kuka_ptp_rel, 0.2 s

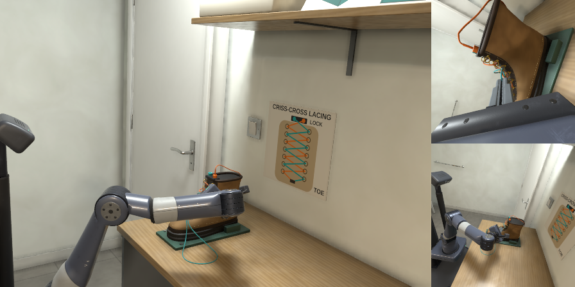R joints 33 33 48 74 109 -37, 545 -77 155, 27 91 -32, 56 -42 -72, 2. Torso joints 172. Base. Camera -205 -1167 642, 56 80 -21, 83 -56 6

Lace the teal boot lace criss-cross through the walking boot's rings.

PTP_REL {A1 0.12, A2 -0.08, A3 0.33, A4 0.05, A5 -0.23, A6 -1.83}
GRIP(0.0)
